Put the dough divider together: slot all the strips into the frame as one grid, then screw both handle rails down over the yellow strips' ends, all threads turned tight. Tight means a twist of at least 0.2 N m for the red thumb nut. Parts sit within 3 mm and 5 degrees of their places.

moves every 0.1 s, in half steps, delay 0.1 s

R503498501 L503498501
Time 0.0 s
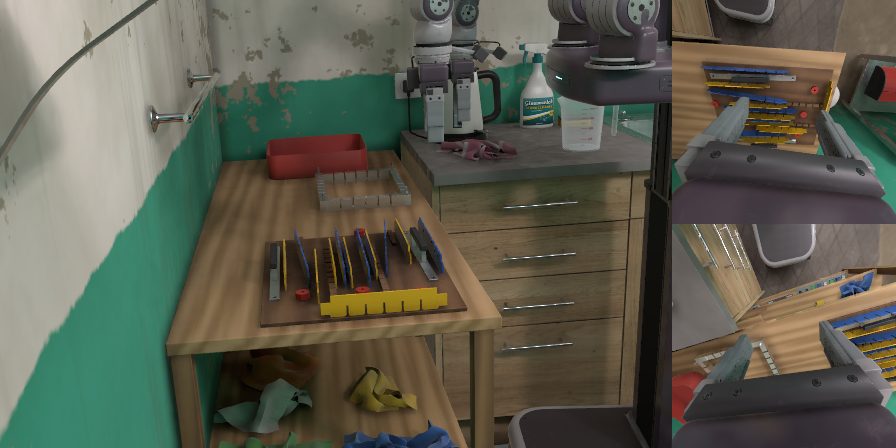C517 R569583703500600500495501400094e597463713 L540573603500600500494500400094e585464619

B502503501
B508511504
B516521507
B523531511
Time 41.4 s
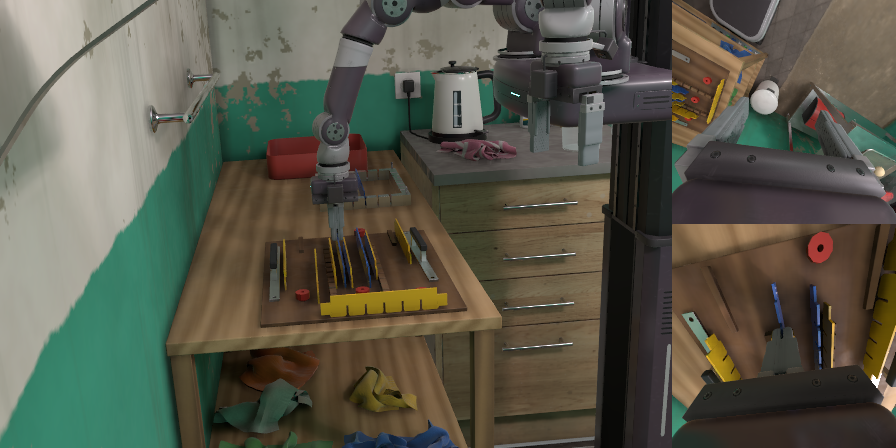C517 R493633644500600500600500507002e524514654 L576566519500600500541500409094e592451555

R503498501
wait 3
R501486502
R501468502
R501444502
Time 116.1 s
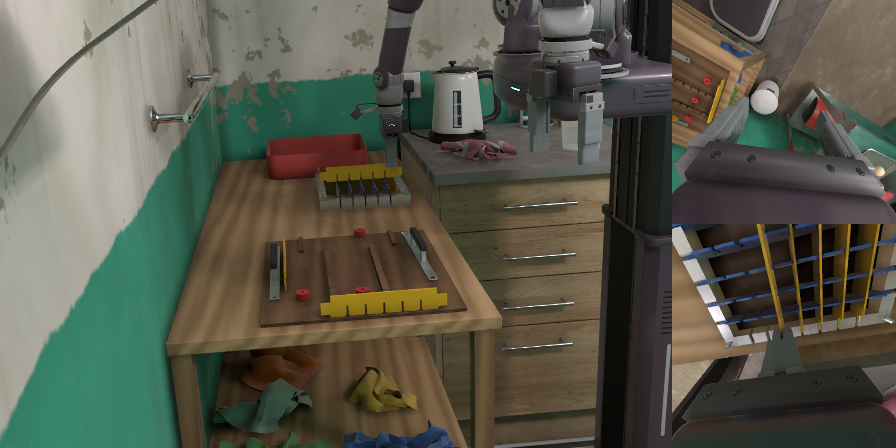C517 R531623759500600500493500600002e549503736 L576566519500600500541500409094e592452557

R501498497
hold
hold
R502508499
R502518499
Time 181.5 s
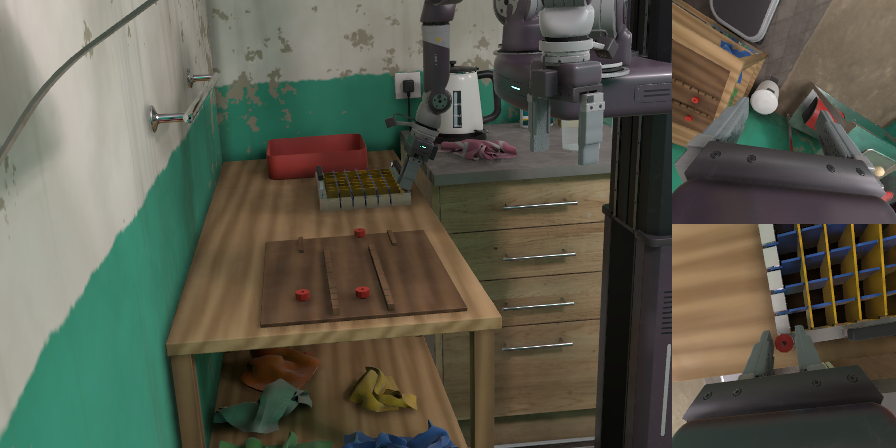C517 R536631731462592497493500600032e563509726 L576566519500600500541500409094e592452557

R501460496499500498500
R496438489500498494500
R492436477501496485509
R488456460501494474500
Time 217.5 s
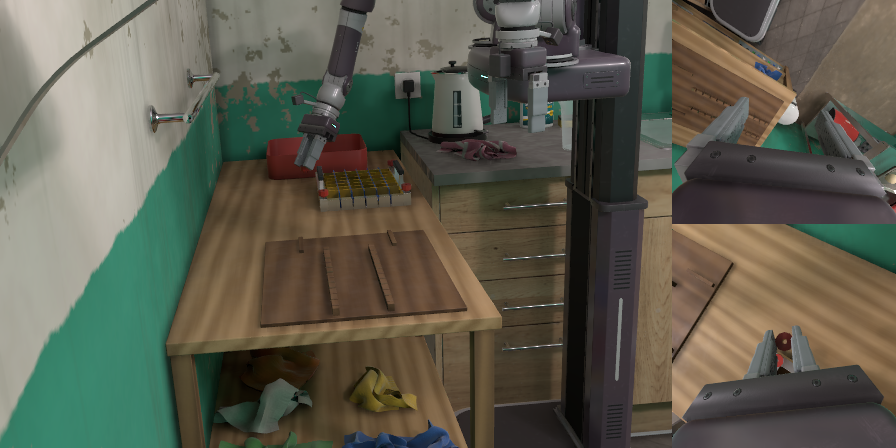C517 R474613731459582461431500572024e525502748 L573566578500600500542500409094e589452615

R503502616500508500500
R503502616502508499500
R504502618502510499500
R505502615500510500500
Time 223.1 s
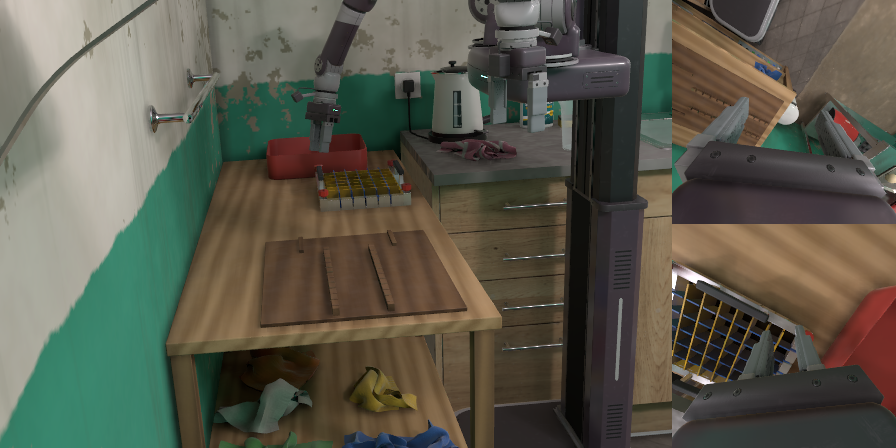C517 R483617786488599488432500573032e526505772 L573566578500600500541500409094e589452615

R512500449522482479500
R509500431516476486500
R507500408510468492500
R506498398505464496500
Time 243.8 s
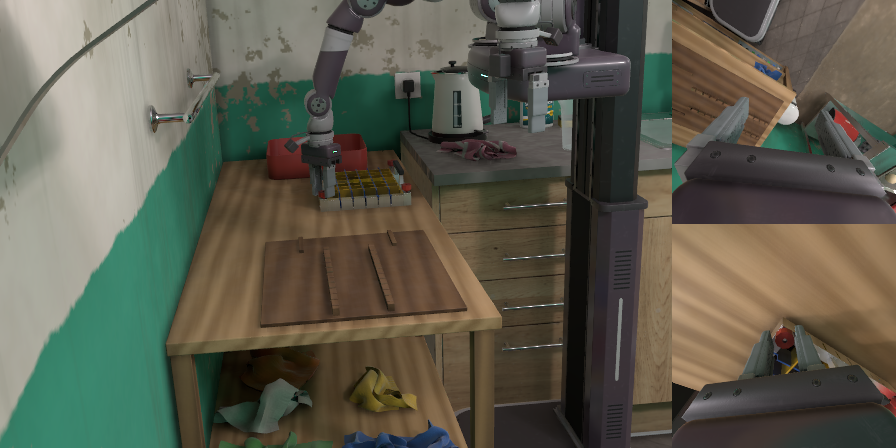C517 R485632729500600501419500558032e517513731 L573566578500600500542500409094e589452616

R503500501499388498500
R503500501500386500500
R503498501498388501500
R501498502498390501500
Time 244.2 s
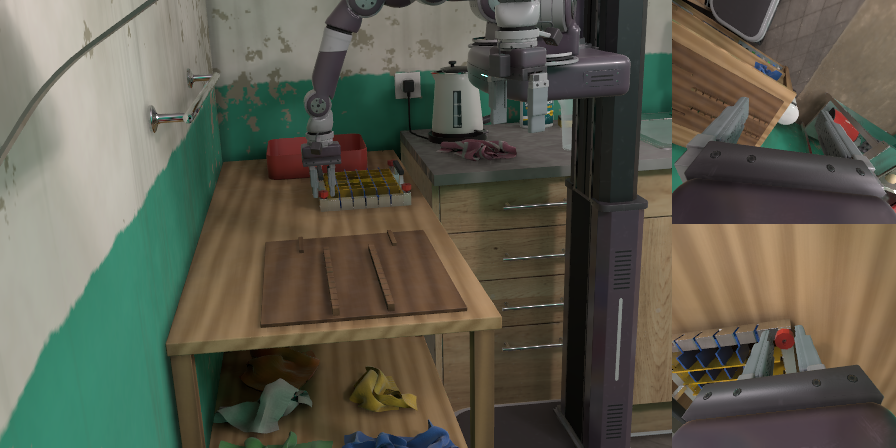C517 R485633729500600501402501479032e516513730 L573566578500600500542500409094e589452616

R501498502500388500500
R503498501500388500500
R503498501500388500500
R503498501500388500500
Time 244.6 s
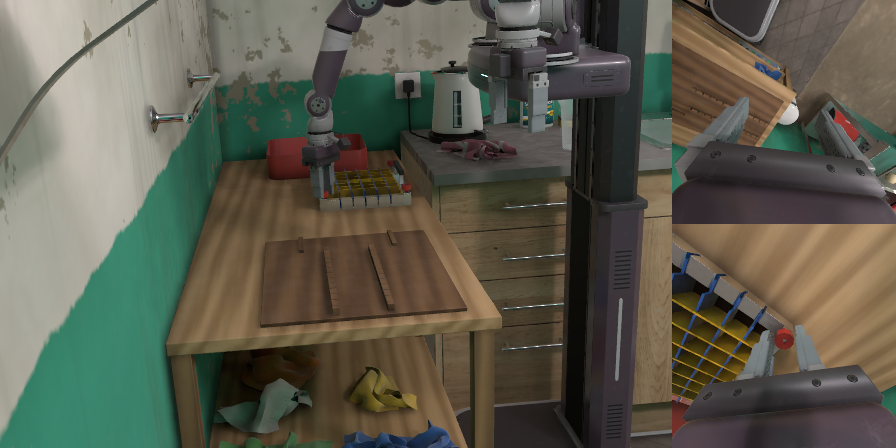C517 R485632730500600501459501409032e516513731 L573566578500600500542500409094e589452616

R501498502500388500500
R501498502500388500500
R503498501500386500500
R503498501500386500500
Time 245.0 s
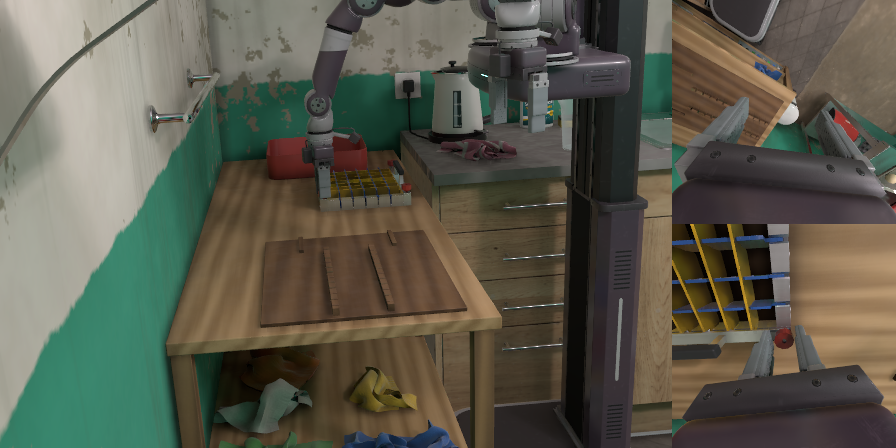C517 R485632730500600500541500409032e516513731 L573566578500600500542500409094e589452616

R503500501500388500500
R503500501500390500500
R503498501500388500500
R501498502500388500500
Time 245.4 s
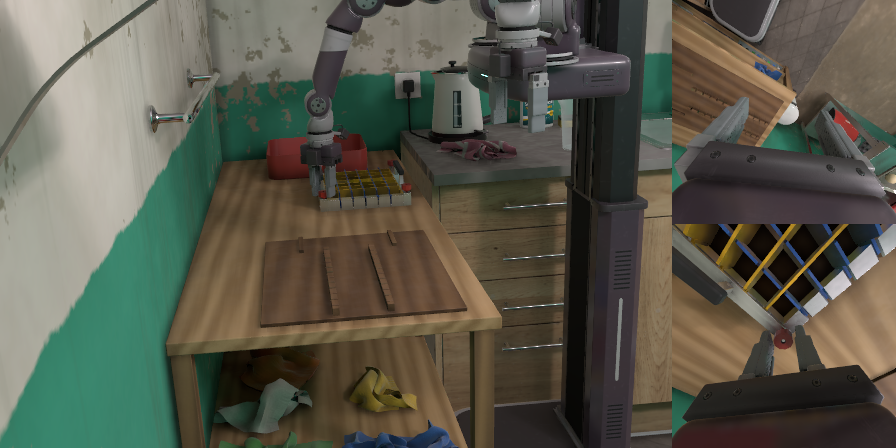C517 R485632730500600500595500469032e516513731 L573566578500600500542500409094e589452616

R503498501500388500500
R503498501500388500500
R500498500500388500500
R500498500500388500500
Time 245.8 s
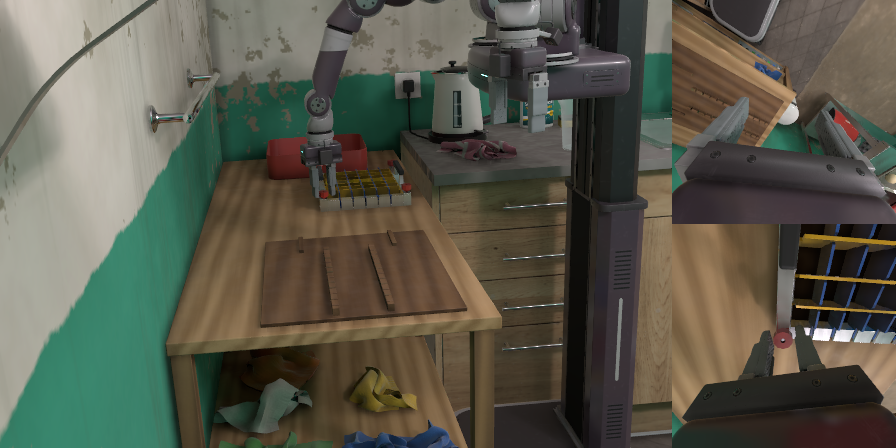C517 R485632730501600501591499541032e517513731 L573566578500600500542500409094e589452616

R503500501500388500500
R503498501500390500500
R503498501500402500485
R503498501498480501500
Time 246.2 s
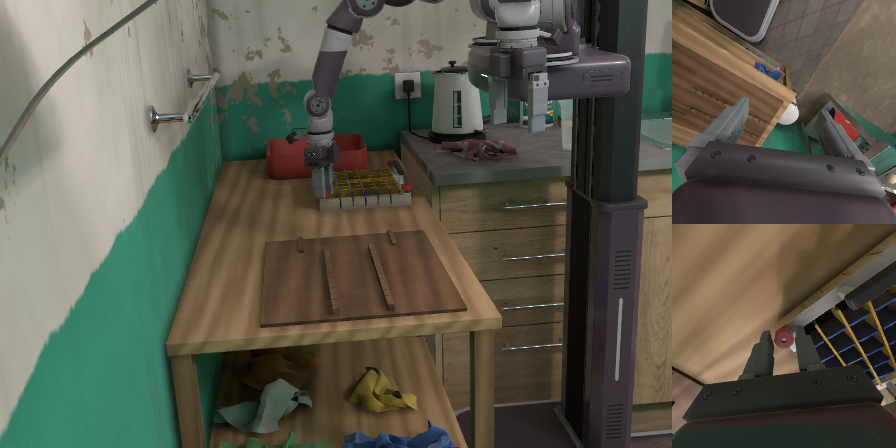C517 R485632729501600501525499597025e517513731 L573566578500600500541500409094e589452616

R501500502498564501500
R501500502500606500500
R501500502500614500500
R503500501500612500490
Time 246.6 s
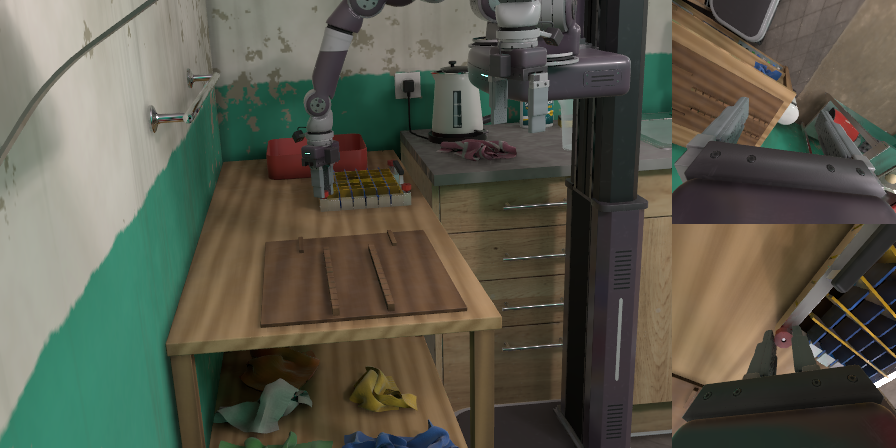C517 R485632729501600500577499564025e517514731 L573566578500600500542500409094e589452616

R503500503500614500500
R503500503500612500500
R503498503500612500500
R503498503502612499500
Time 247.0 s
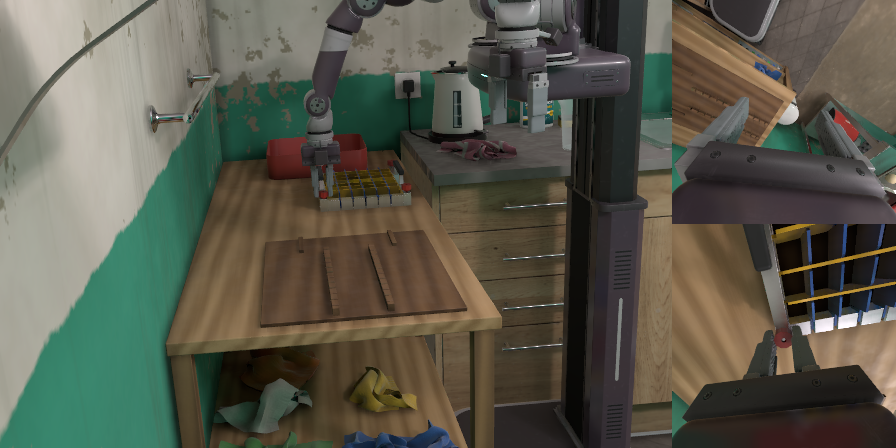C517 R485632729500600500599500486025e517514731 L573566578500600500542500409094e589452616

R503500503502612499500
R503500503500612500500
R505500502500614500500
R505498502500612500500
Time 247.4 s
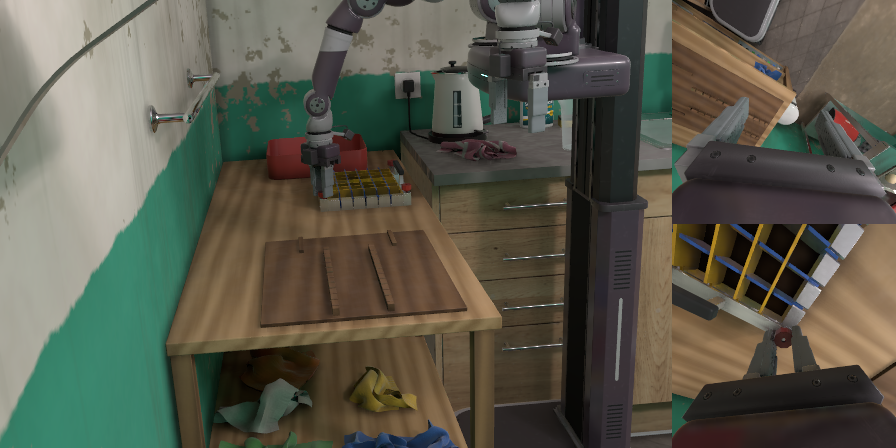C517 R484632729500600500556500417025e517514731 L573566578500600500542500409094e589452616

R505498502500612500500
R505498502502612499500
R505498502502612499500
R504498501500612500500
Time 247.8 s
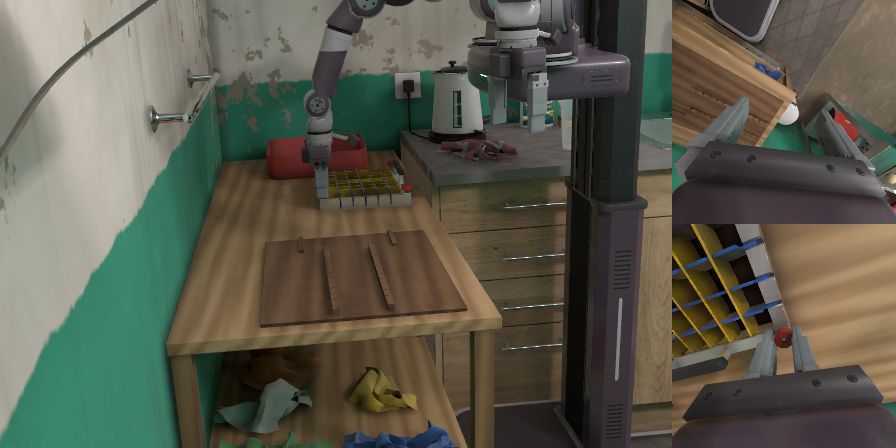C517 R484632730500600500475501403025e517514731 L573566578500600500542500409094e589452616

R504498501500612500500
R504498501500610500500
R504498501500612500500
R504500501500612500500
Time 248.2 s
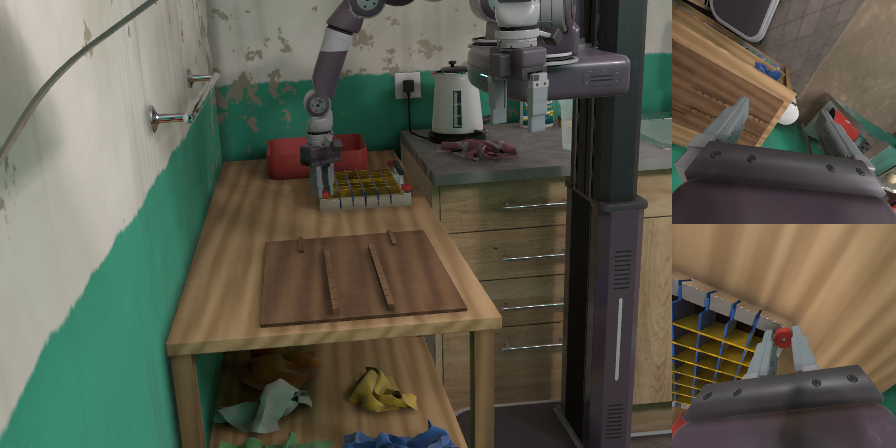C517 R485632730500600501417500444025e517514731 L573566578500600500541500409094e589452616

R504500501500612500500
R504500501500612500500
R504498499500612500500
R504498499500614500500
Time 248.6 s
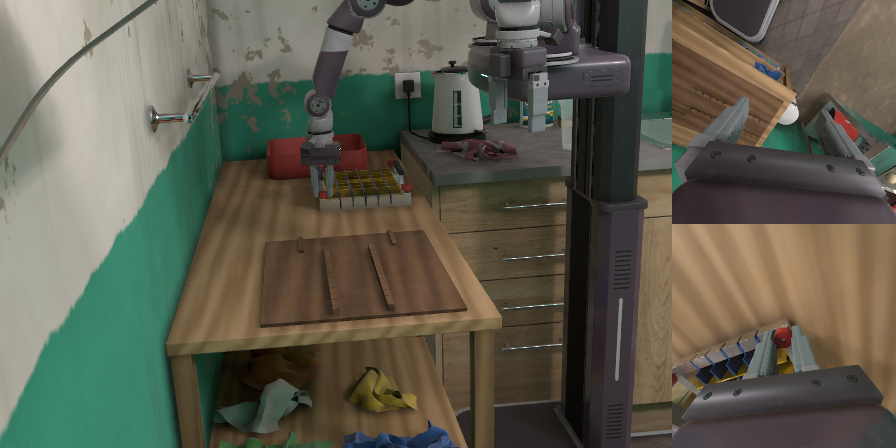C517 R485632730500600501403500524025e517514731 L573566578500600500541500409094e589452616

R502498499500614500500
R502498499500612500500
R502498499500604500500
R503498501500566500500
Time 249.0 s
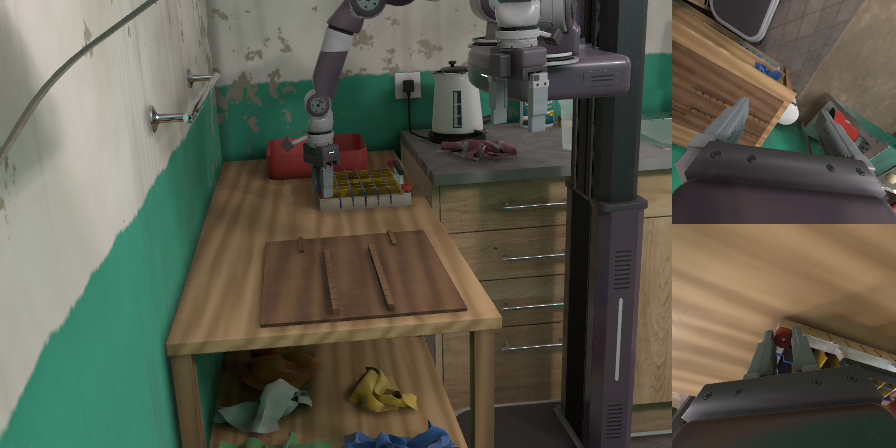C517 R485633730500600500461500592025e517514731 L573566578500600500542500409094e589452616

R503498501500524500500
hold
hold
R503498501500452500510
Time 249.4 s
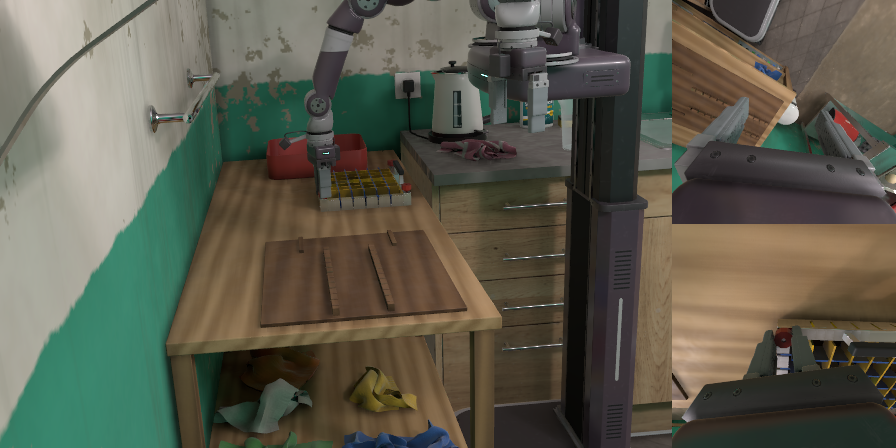C517 R485633730500600500471500596025e517514731 L573566578500600500542500409094e589452616

R503498501500406500507
R500498500500390500500
R500498500500388500500
R501500502500388500500
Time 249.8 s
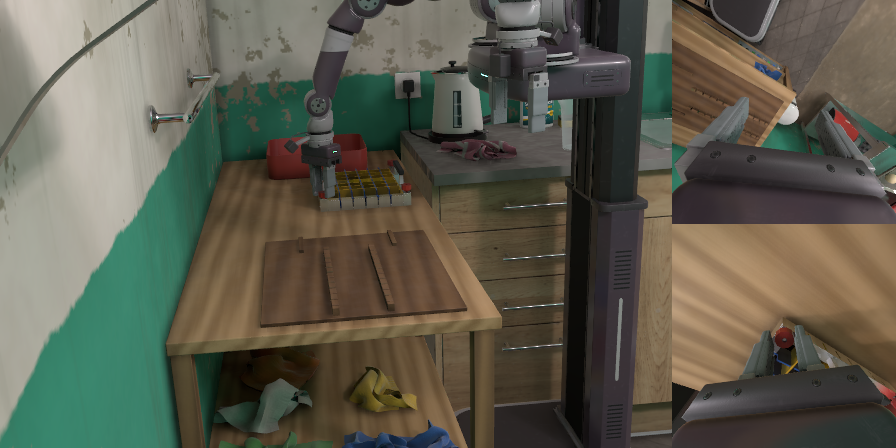C517 R485632729500600501413500550032e517514731 L573566578500600500542500409094e589452616

R501500502500388500500
R503498501500388500500
R503498501500388500500
R503498501499386498500
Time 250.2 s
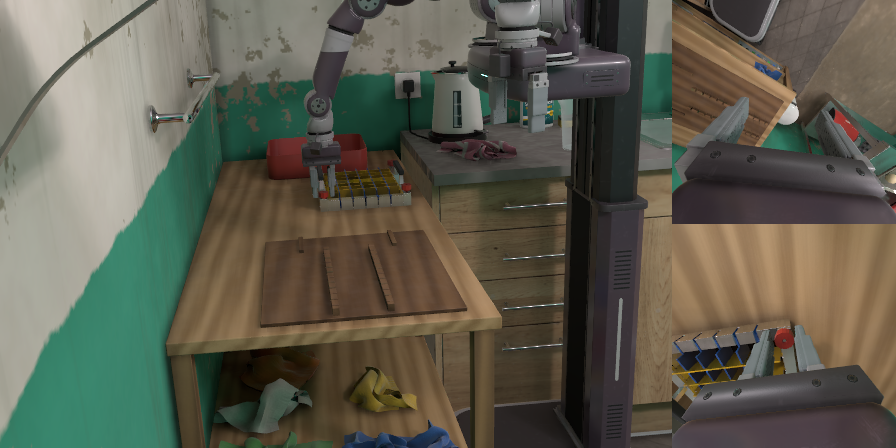C517 R485633729500600501402500479032e518514731 L573566578500600500541500409094e589452616

R501498502499388498500
R501498502498390501500
R503498501498390501500
R503498501500386500500
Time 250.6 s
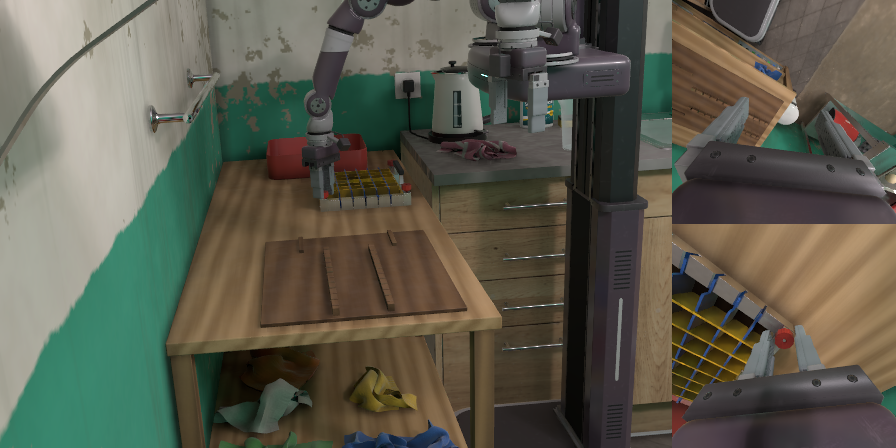C517 R485633730500600500450500414032e518514731 L573566578500600500542500409094e589452616

R503498501500388500500
R503498501500388500500
R503498501500388500500
R503500501500390500500
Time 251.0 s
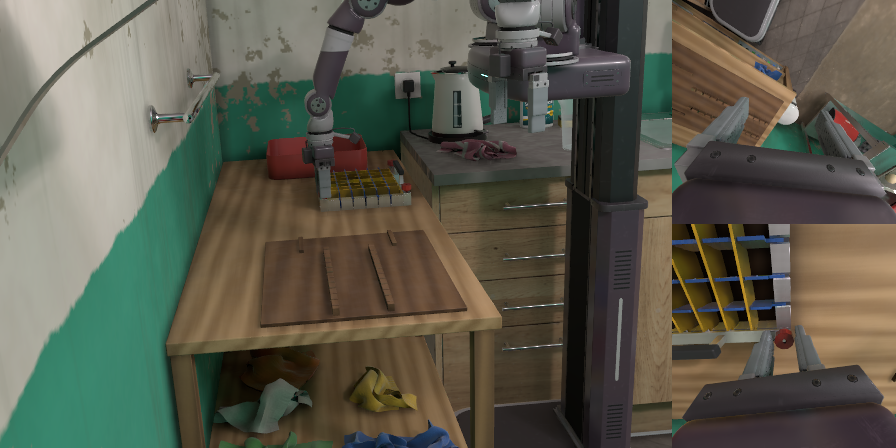C517 R485632730500600500541500409032e518514731 L573566578500600500542500409094e589452616

R501500502500390500500
R501498502500388500500
R503498501500388500500
R503498501500388500500
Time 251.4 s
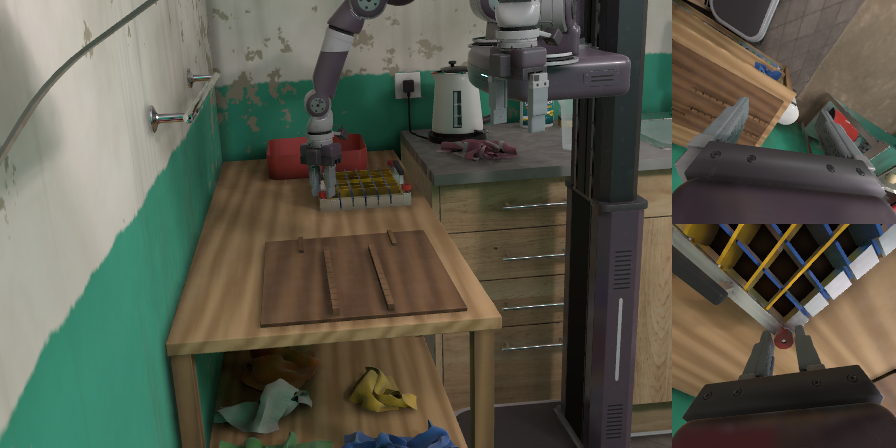C517 R485632730500600500591500459032e518514731 L573566578500600500542500409094e589452616

R502498499500386500500
R500498500500386500500
R501498502500388500500
R501500502500388500500
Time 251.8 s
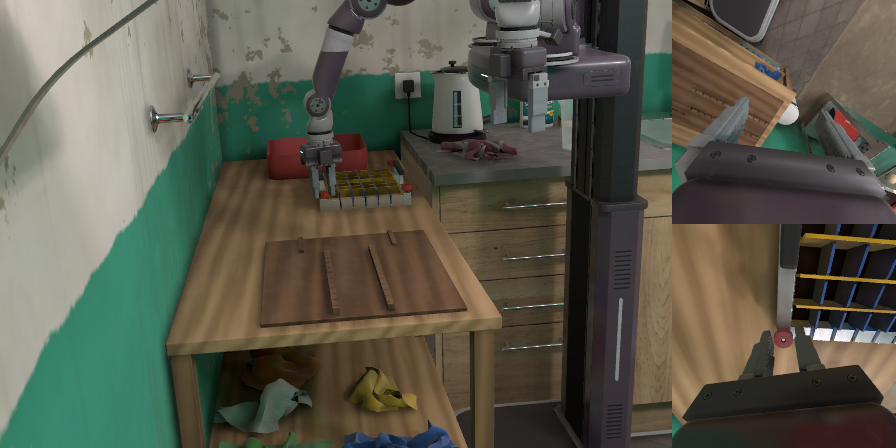C517 R485632729501600501587499549032e518514731 L573566578500600500542500409094e589452616

R503500501498386501500
R503498501498388501500
R503498501500402500486
R503498501500478500500
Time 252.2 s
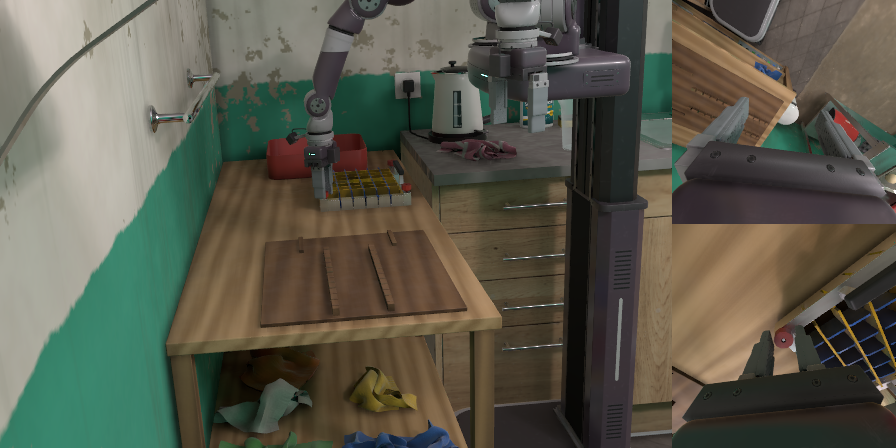C517 R485633730501600501525499597024e518514731 L573566578500600500542500409094e589452616

R503498501500558500500
R503498501500598500500
R503498501500606500492
R503498501500604500500
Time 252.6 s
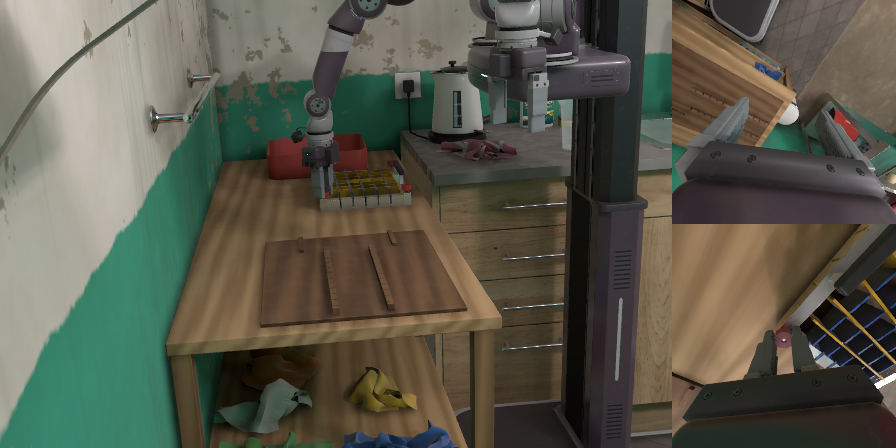C517 R485633729501600500574499567024e518514731 L573566578500600500542500409094e589452616

R503498501500602500500
R503498501500604500500
R503498501500606500500
R503498503500602500500
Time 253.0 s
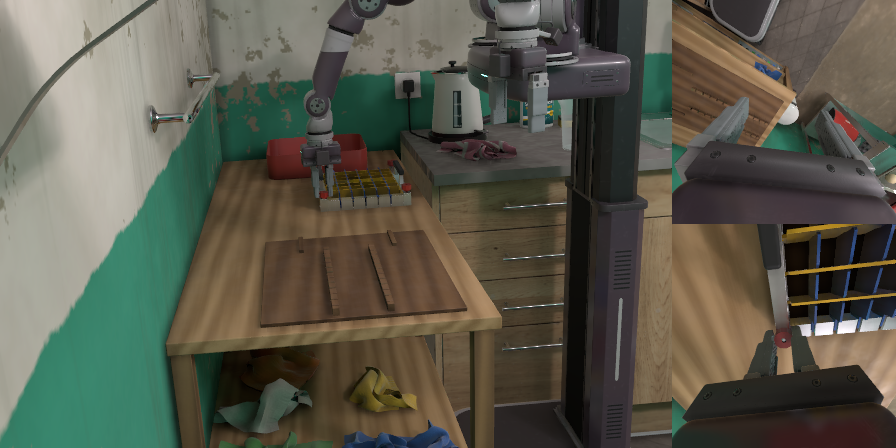C517 R485633729501600500600499497023e518514731 L573566578500600500542500409094e589452616

R503498503500604500500
R503498503502604499500
R503498503502604499500
R503498503502606499500
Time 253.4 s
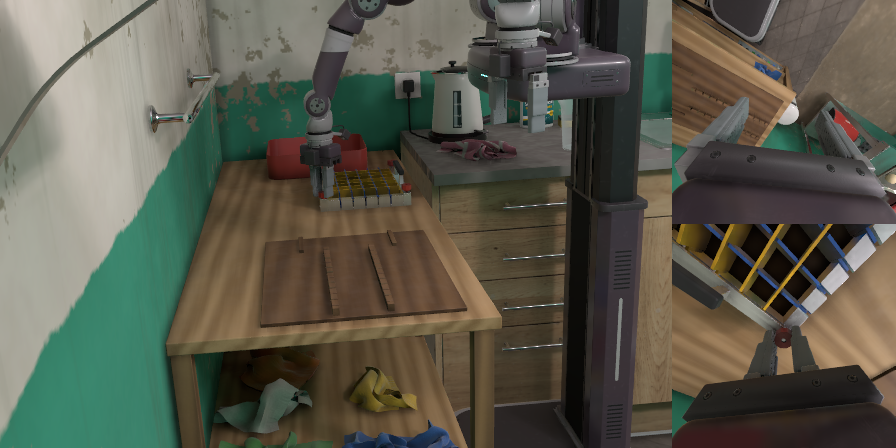C517 R485633729501600500570500428023e518515731 L573566578500600500542500409094e589452616

R505498502502606499500
R505498502502604499500
R504498501502604499500e493498498 Le500502500
R504498501502604499500
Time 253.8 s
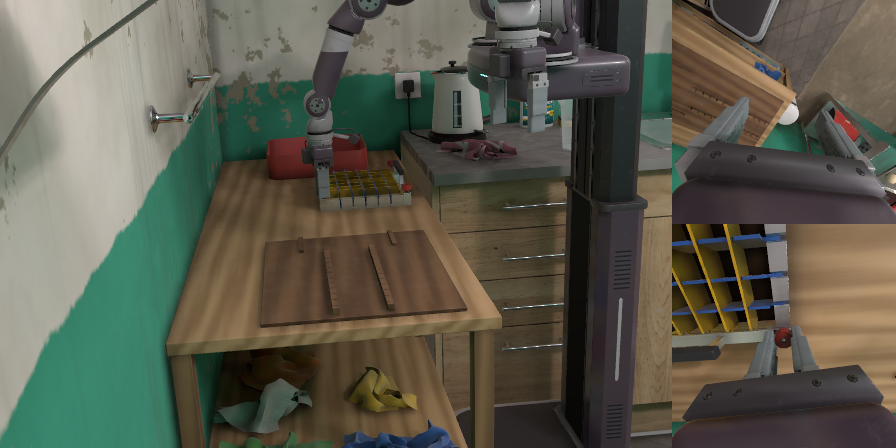C517 R484633730500600500498500400023e518514731 L573566578500600500541500409094e589453616

R504498501502602499500
R504498501502604499500
R504498501502606499500
R504498501500606500500
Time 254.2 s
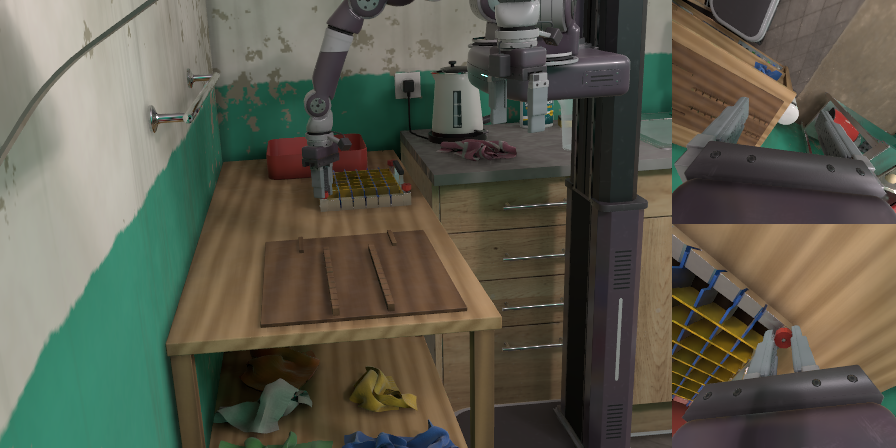C517 R485633730500600501429500430023e517514731 L573566578500600500541500409094e589453616

R504498501500604500500
R504498501500606500500
R503498501500600500500
R503498501500564500490
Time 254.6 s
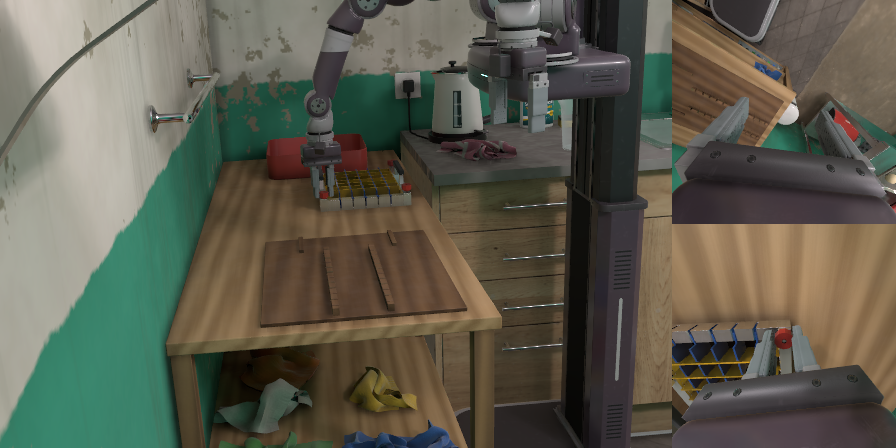C517 R485633729500600501400500497026e517514731 L573566578500600500542500409094e589453616

R503498501500524500500
hold
hold
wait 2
R503498503500528500500
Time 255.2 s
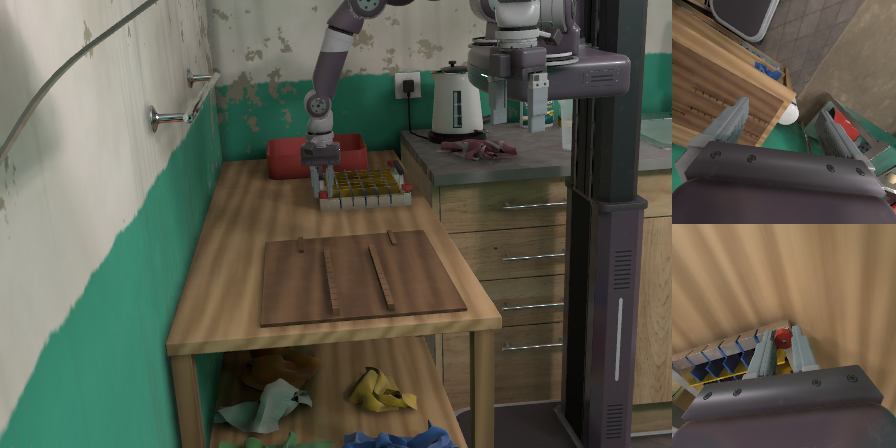C517 R485633729500600501400500507025e517514731 L573566578500600500541500409094e589453616

R503498503500550500500
R503498501500538500500
hold
hold
